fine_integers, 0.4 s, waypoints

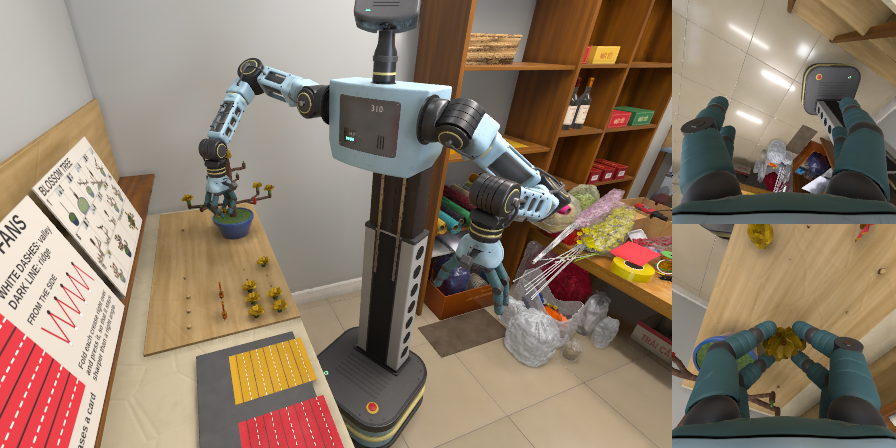R 317 -457 211, 0 1 -100, 99 10 0, 15, tips 20 -15 129, 19 16 130, -19 15 130, -19 -16 131. L 260 397 286, 0 0 -100, 0 -100 0, 112, tips 19 66 131, 19 -66 131, -19 -66 131, -19 66 131. Base. Camera 897 556 751, -68 -57 -47, -65 76 2
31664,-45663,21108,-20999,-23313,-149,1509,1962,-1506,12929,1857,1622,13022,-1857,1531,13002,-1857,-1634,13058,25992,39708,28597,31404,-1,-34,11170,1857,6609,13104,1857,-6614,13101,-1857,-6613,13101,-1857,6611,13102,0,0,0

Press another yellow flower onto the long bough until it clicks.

31567,-57132,24895,-19348,-24716,-58,22,1863,-903,12728,1907,128,12428,-1757,326,12501,-1757,67,12358,25984,39684,28618,31407,-1,-41,11170,1857,6609,13105,1857,-6614,13101,-1857,-6613,13101,-1857,6611,13102,-11,-15,-2
